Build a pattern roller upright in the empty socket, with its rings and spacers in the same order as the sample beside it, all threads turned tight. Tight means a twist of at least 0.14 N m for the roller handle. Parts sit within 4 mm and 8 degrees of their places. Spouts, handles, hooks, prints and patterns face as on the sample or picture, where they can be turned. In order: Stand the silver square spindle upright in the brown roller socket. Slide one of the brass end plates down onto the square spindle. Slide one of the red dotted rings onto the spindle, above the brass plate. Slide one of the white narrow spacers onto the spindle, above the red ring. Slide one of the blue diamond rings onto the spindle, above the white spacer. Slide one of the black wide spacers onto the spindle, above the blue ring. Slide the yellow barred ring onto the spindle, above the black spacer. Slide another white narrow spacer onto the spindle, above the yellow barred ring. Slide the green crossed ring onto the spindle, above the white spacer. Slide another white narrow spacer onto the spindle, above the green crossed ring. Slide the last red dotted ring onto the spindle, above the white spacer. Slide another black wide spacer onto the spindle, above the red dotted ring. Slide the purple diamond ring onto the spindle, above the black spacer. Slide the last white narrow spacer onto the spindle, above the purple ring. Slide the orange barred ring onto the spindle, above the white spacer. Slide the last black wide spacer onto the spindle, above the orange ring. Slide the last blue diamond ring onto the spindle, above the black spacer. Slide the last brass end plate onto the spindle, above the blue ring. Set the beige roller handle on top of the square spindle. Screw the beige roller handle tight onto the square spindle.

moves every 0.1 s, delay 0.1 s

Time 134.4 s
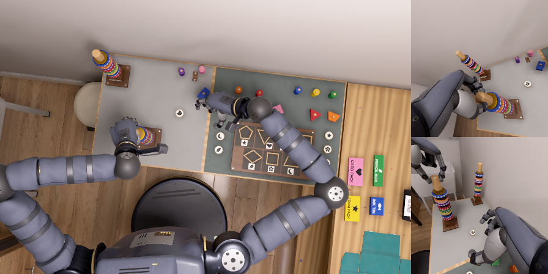C586 R501800290465587465430500571046t514505621i515589623m507543574r490540566l479539559e589758232 L444787274500600500512500401020t516471624i524436626m505437625r491460559l479460554e366722235

L500500500500549500500l500499498
L500500500500546499500
L499500500500543499500t500477492r499499499l500499499e476521489
L499500500500542500500
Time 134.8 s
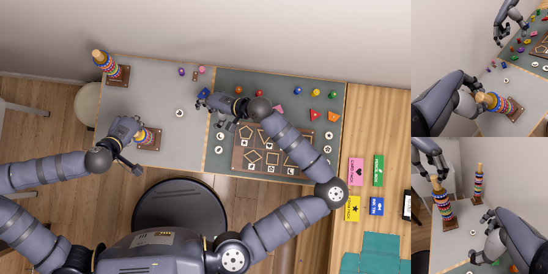C586 R501800290465587465430500571046t514505621i515589623m507543574r490540566l479539559e589758232 L444787274500600500437500422020t516471624i524436626m505437625r490459557l478459552e352732229

L500500500499541500500e491528504
L500500500499542500500r500499499
L500500501500544500500
L500500500500547500500
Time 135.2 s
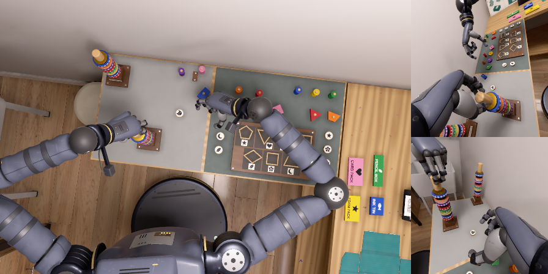C586 R501800290465587465430500571046t514505621i515589623m507543574r490540566l479539559e589758232 L444787274500600500406499467020t515471624i524437626m505437625r490458556l478459551e351744233

L500500500500550500500
L501500500500551500500e529516526
L501500500500551500500
L500500500500550500500e539504525
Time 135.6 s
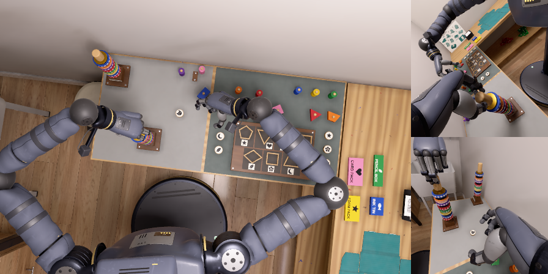C586 R501800290465587465430500571046t514505621i515589623m507543574r490540566l479539559e589758232 L444787274500600500409500540020t515471624i524437626m505437625r490458556l478459551e362752244

L500500500501548500500
L500500499501540500500
L500500499500529501500
L500499500500515501500
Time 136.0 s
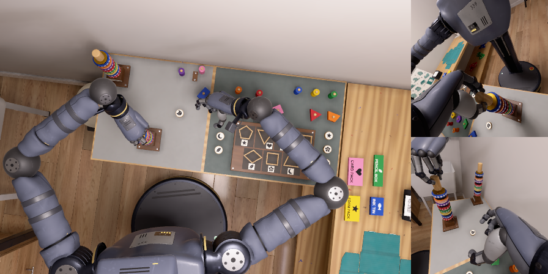C586 R501800290465587465430500571046t514505621i515589623m507543574r490540566l479539559e589759232 L444787274501600499456501590020t515471624i524437626m505437625r490458556l478459551e376754251

L500499500501505501500
hold
hold
hold
